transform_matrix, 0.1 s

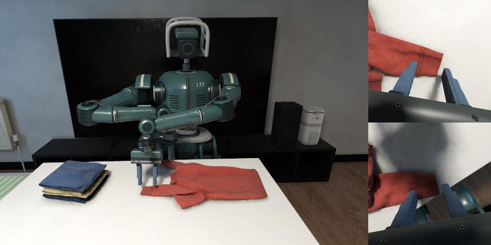R 268 -112 886, 0 -1 -100, -41 -91 1, 45. L 470 -167 886, 27 -3 -96, -8 -100 0, 44. Base. Camera 1196 -48 1373, -94 3 -33, 3 100 -1
right matrix: 0.910 -0.414 -0.001 0.268 -0.414 -0.910 -0.007 -0.112 0.002 0.006 -1.000 0.886; gripper: 0.045
left matrix: 0.958 -0.081 0.275 0.470 -0.077 -0.997 -0.025 -0.167 0.276 0.003 -0.961 0.886; gripper: 0.044
base: 0.000 0.000 0.000

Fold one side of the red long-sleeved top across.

right matrix: 0.911 -0.413 0.000 0.267 -0.413 -0.911 -0.006 -0.113 0.002 0.006 -1.000 0.876
left matrix: 0.958 -0.084 0.274 0.470 -0.080 -0.996 -0.027 -0.168 0.275 0.004 -0.961 0.877
